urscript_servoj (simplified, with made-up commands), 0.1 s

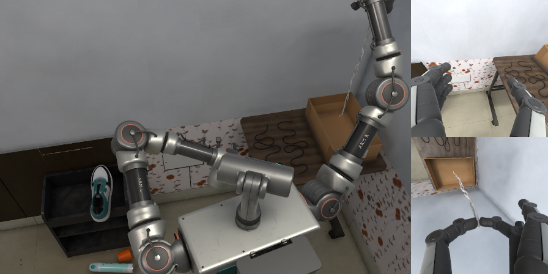R joints 151 49 -116 51 89 -112 0, 507 -682 1361, 31 -27 -91, 93 -11 35, 1, tips 0 -12 129, 23 78 145, 0 7 131, -23 78 145. L joints 108 0 -105 121 -146 85 21, 497 -107 943, 84 -34 -43, -38 -93 -1, 105, tips 0 62 145, 23 -61 146, 0 -60 147, -23 -60 147. Torso joints 587. Base. Camera -426 291 2212, 60 -22 -77, -36 -93 -2
right: servoj([2.6435, 0.8481, -2.0185, 0.8940, 1.5559, -1.9583, -0.0074])
right: rq_move(253)
right: set_thumb([0.000, -0.012, 0.129])
right: set_index([0.023, 0.078, 0.145])
right: set_middle([0.000, 0.007, 0.131])
right: set_ring([-0.023, 0.078, 0.145])
left: servoj([1.8892, 0.0038, -1.8311, 2.1054, -2.5471, 1.4761, 0.3646])
left: rq_move(42)
left: set_thumb([0.000, 0.062, 0.145])
left: set_index([0.023, -0.061, 0.146])
left: set_middle([0.000, -0.060, 0.147])
left: set_ring([-0.023, -0.060, 0.147])
set_torso([0.587])
set_base([0.000, 0.000, 0.0000])

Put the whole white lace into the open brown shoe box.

right: servoj([2.6451, 0.8473, -2.0181, 0.8991, 1.5561, -1.9599, -0.0030])
right: rq_move(255)
right: set_thumb([0.000, -0.004, 0.125])
right: set_middle([0.000, -0.008, 0.122])
right: set_ring([-0.023, 0.077, 0.145])
left: servoj([1.8896, 0.0074, -1.8315, 2.1092, -2.5487, 1.4756, 0.3660])
left: rq_move(43)
left: set_thumb([0.000, 0.063, 0.145])
left: set_middle([0.000, -0.060, 0.146])
left: set_ring([-0.023, -0.061, 0.146])
set_base([-0.003, -0.018, 0.0005])
